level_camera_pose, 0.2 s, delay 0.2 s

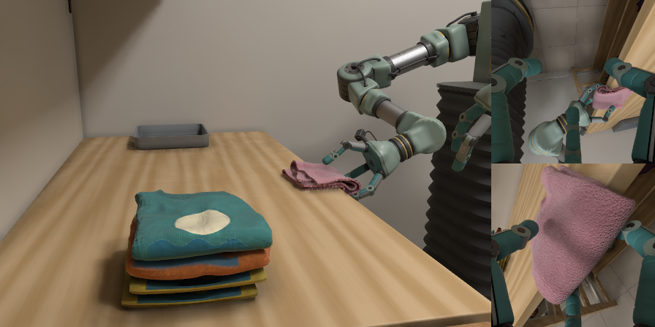R 205 290 999, -90 41 -17, 40 91 8, 85, tips 0 -51 146, 43 25 146, -44 25 147. L 390 185 765, -26 92 29, -76 -1 -65, 79, tips 0 48 147, 41 -24 147, -41 -24 147. Base. Camera 289, 0 24 97, 100 0 0
R551572500410541483540591508085t500500500i500500500m500500500 L598546441474592529424499435079t500500500i500500500m500500500 B500500500

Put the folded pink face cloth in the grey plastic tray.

R552571500410541483540591508060t500510500i491495500m509495499 L598546441474592529424499435080
